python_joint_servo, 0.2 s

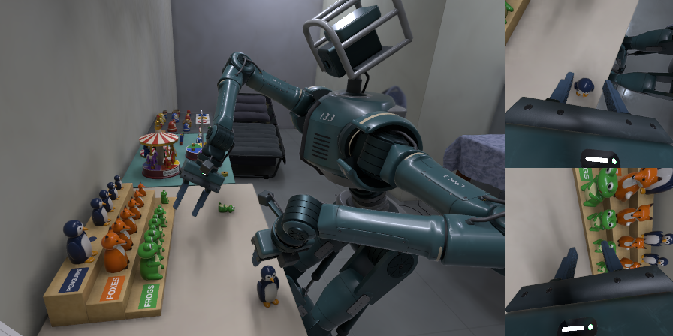R joints 119 1 -125 97 -97 41 5, 497 76 132, 46 24 -85, 87 6 49, 45. L joints 103 100 -111 131 -69 62 -54, 308 281 113, 12 -56 -82, -98 -21 0, 55. Torso joints 321. Base. Camera 442 837 558, -15 -91 -38, -99 15 3
right.servo_j([2.077, 0.022, -2.184, 1.694, -1.690, 0.722, 0.094])
right.gripper.move(0.045)
left.servo_j([1.801, 1.739, -1.945, 2.281, -1.210, 1.088, -0.942])
left.gripper.move(0.055)
torso.move(0.321)
base.move(0.000, 0.000, 0.000)

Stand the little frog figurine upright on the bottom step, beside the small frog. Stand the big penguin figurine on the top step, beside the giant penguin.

right.servo_j([2.185, 0.038, -2.269, 1.905, -1.806, 0.753, -0.007])
left.servo_j([1.799, 1.739, -1.946, 2.281, -1.212, 1.086, -0.942])
